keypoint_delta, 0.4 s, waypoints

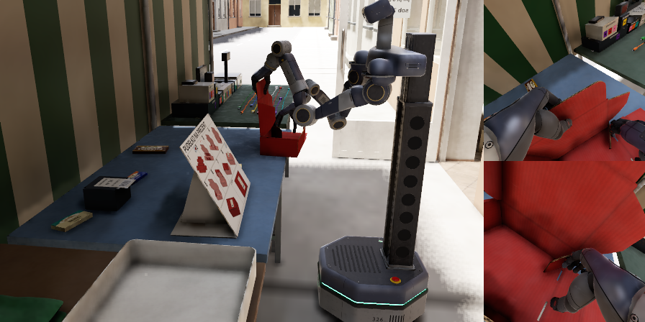R 209 540 2116, -2 99 -16, -99 0 17, 65, tips 15 6 125, 21 84 125, 4 88 125, -12 88 122, -27 90 109. L 93 339 2031, 14 96 24, 94 -5 -34, 0, tips 17 -40 123, 22 -52 125, 4 -51 124, -13 -49 122, -28 -49 109. Base. Camera 1398, 0 31 95, 100 1 0

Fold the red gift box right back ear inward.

R498501489503499498494499500t500500500i501504500m500501500r500500500l500500500 L500509502502500498502501498t503470484i498516492m501508496r502506498l500501500 B500500500
